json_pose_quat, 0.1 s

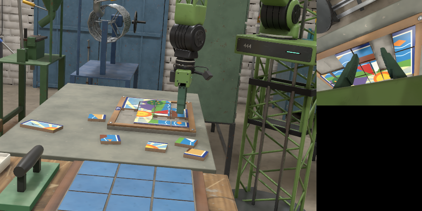R 710 11 32, 0 0 -100, 84 54 0, 60. Base. Camera 1869 879 391, -75 -62 -24, -65 75 8
{"arm": {"position": [0.710, 0.011, 0.032], "rotation": [0.002, -0.478, -0.878, 0.001], "gripper": 0.060}, "base": [0.000, 0.000, 0.000]}

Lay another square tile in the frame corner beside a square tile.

{"arm": {"position": [0.742, 0.043, 0.036], "rotation": [0.001, -0.585, -0.811, 0.001]}}
